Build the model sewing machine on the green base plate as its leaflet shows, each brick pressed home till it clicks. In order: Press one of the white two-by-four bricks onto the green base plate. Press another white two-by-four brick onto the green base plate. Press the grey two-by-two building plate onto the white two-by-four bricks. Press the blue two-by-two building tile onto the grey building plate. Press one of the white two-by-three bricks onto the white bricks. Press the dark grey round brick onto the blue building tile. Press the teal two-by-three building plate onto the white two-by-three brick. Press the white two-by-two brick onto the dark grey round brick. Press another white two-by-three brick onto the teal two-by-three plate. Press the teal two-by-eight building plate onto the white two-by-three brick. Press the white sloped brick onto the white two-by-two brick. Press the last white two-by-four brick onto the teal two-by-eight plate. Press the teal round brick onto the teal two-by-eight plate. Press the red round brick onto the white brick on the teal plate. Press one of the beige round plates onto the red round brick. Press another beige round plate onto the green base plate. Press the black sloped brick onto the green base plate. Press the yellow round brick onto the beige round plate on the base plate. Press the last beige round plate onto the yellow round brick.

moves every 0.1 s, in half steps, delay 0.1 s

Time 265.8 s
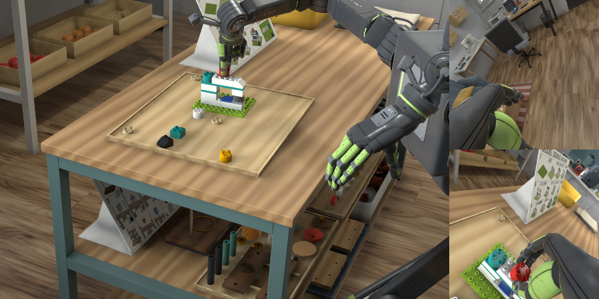C529 R505695727497600499509501600025t515525624i524565625m506565625r489543556l478542551e571639737 L565654516500600500598500520096t515512623i521394624m504394625r487393622l472396602e651636488

R502510499
R502514499
R502520499
R501524502
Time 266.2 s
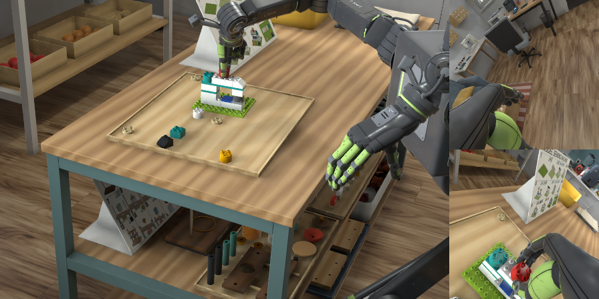C529 R505696727497600499509501600024t515526624i524565625m506565624r489543556l478542551e571639737 L565654515500600500598500520096t515512623i521394624m504394625r487393622l472396602e651636488

R501518502
hold
R501504502t501517495m500494499
R501494502e502492499
